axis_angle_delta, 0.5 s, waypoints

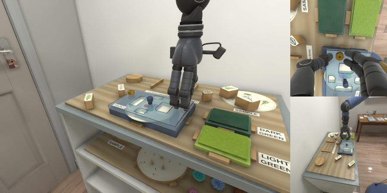R 701 -434 72, -1 0 -100, -100 -9 1, 32, tips 0 -28 177, 15 26 178, -15 26 178. Camera 321 -587 276, 70 57 -43, 61 -79 -5

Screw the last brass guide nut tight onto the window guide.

position: -0.2 0.1 0.0; rotation: 0.00 -0.01 1.00 57.4; gripper: 3.3; thumb: 0.0 -0.1 0.0; index: 0.0 0.1 0.0; middle: 0.0 0.0 0.0
